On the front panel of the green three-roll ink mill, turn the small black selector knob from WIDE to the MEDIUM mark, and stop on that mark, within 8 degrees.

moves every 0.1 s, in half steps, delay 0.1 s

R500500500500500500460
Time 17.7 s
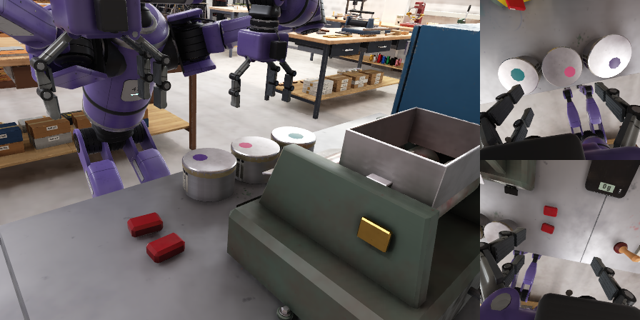C526 R452544370500600500423500437128e377502404 L512564455500600500423500437128e549517529

R505504503499508497460
R513510509500520493460
R523516513498528489500
R530522517497532486460
R535524520500532486460
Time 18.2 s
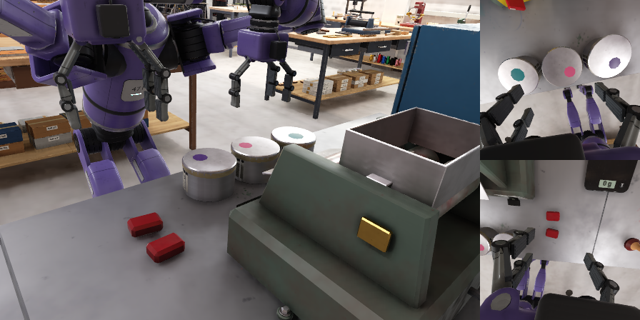C526 R456547372506600498413504451094e376502404 L512563455500600500423500437128e549517529

R535524520500534486460
R534526518498534484460
R532526516498534484460
R532526516500534486460e493498503
R532526516500534486460
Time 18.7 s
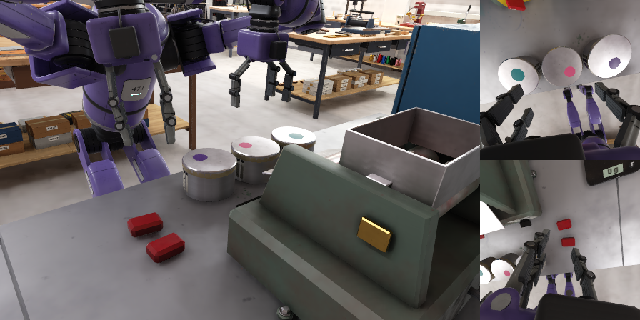C526 R465554378518598493403517482048e373504404 L512564455500600500423500437128e549517529

R534526518498534484500
R533528515498534484500
R533530512500534486500
R531532511500534486500
R531532511498534484500
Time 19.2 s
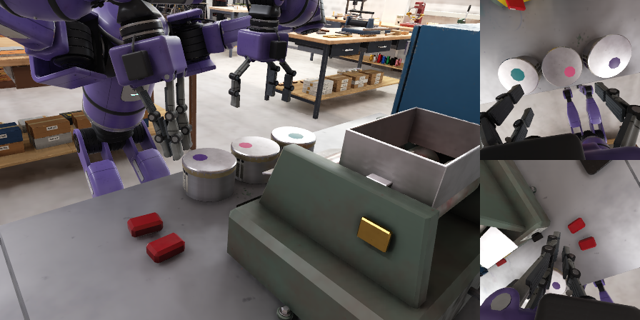C526 R474562382527595484406530514012e374504404 L512563455500600500423500437128e549517529

R529530510498534484500
R529532507500534486500e516496498
R527536506500534486500
R528536504498534484500
R526538500497534486500
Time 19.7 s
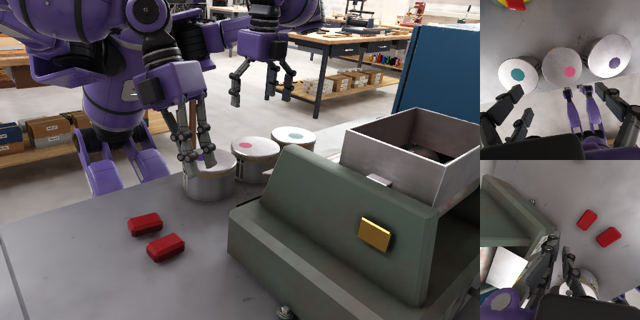C526 R483572384533590472420542543012e378505403 L512563455500600500423500437128e549517529

R522536495499534487500
R519534493500534486500
R514530493499530487500
R510522492498524489500
R506512494499514494500
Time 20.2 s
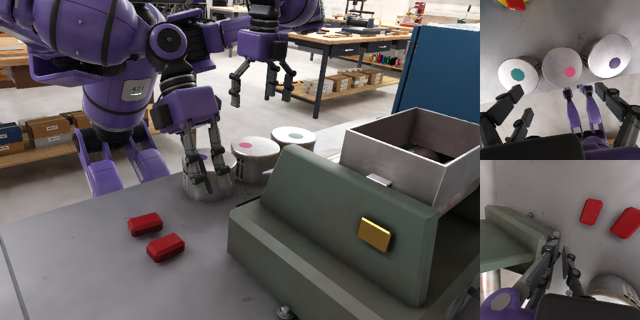C526 R488580382533586461441551563012e386507401 L512564455500600500423500437128e549517529

R501504498
hold
hold
R501502498
R509518497e510500499
R518534495e524506497
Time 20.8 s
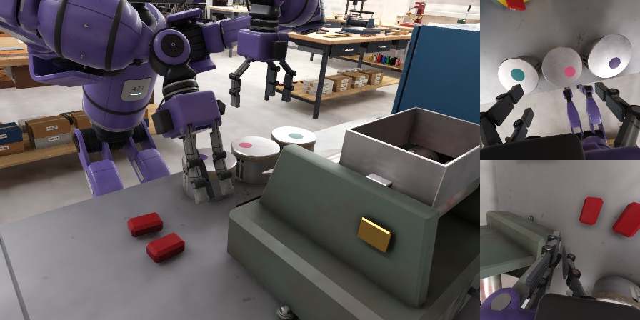C526 R489583382533585459446553566012e387508401 L512563455500600500423500437128e549517529

R520542494e528514494
R518544495e523516494
R511538498
R506526499
R503518502
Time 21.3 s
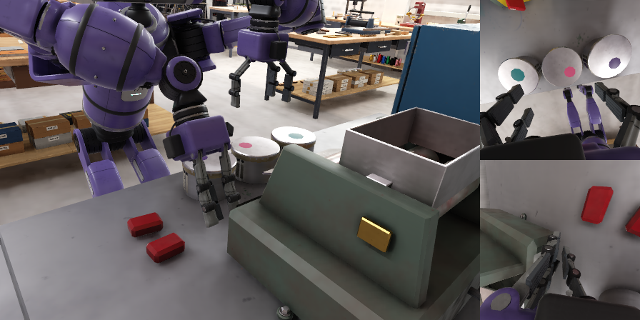C526 R493593380533585459446552566012e394511399 L512564455500600500423500437128e549517529

R503512502
R505514503
R508514505
R508510505
R508506505
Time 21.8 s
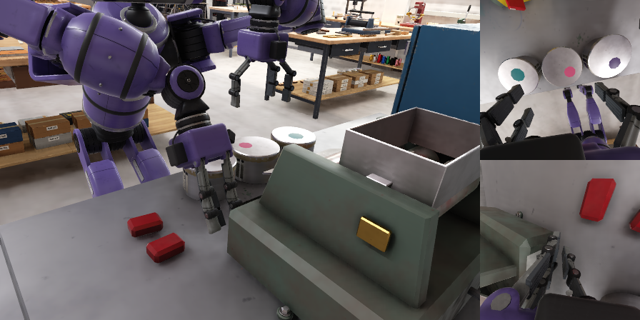C526 R495597381533585459446553566012e396513399 L512564455500600500423500437128e549517529

R507504507
R507502507
R507500504
hold
hold
R499494502
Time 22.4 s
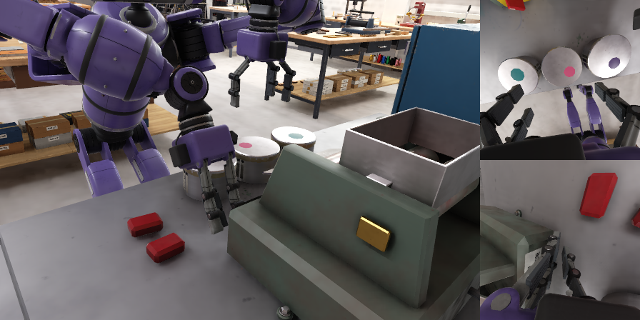C526 R495597382533585459447553566012e398513399 L512563455500600500423500437128e549517529

R489486498
R481466497
R475448498501500498518e466474509
R474430500
R474416507500500500538
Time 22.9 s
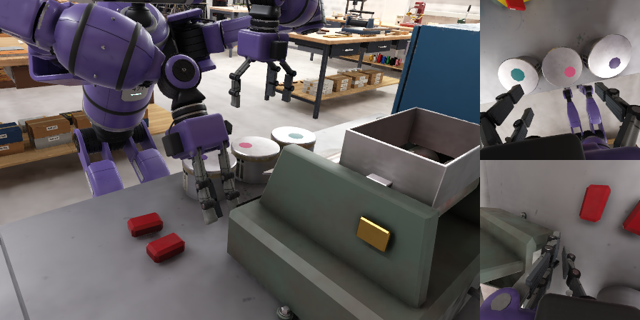C526 R492590382534585459447553566012e392510400 L512563455500600500423500437128e549517529

R468410520
R460412531499500502540
R456426538499500502528
R459444537e458494509
R476470522
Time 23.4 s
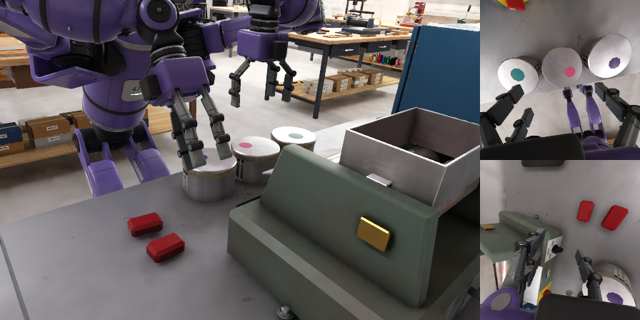C526 R482567388534584458447554565070e378503403 L512563455500600500423500437128e549517529

hold
hold
hold
R499500502
hold
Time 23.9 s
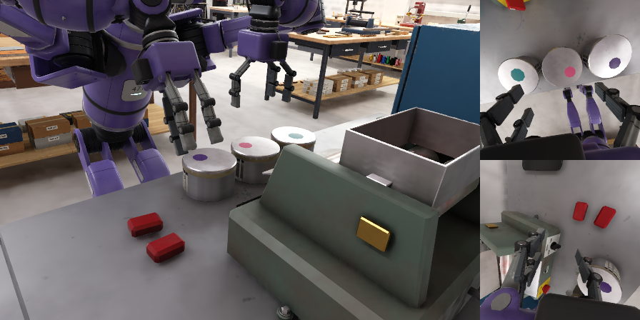C526 R479564391533585459446553566070e375503404 L512564455500600500423500437128e549517529

hold
hold
hold
hold
hold
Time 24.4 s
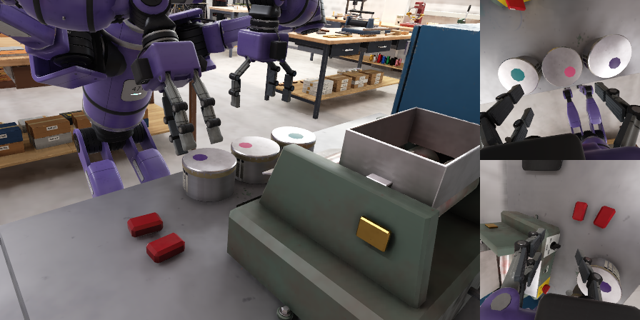C526 R479564391533585459446553566070e375503404 L512564455500600500423500437128e549517529

hold
hold
hold
hold
hold
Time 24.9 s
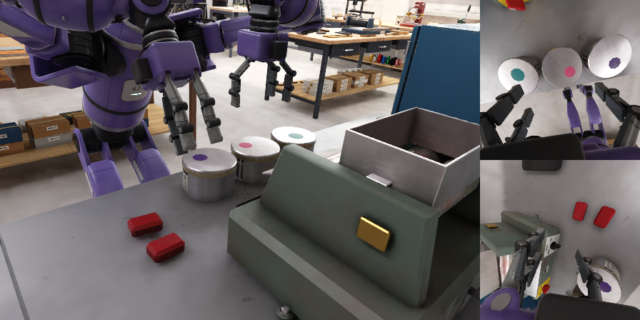C526 R479564391533585459446553566070e375503404 L512563455500600500423500437128e549517529

done
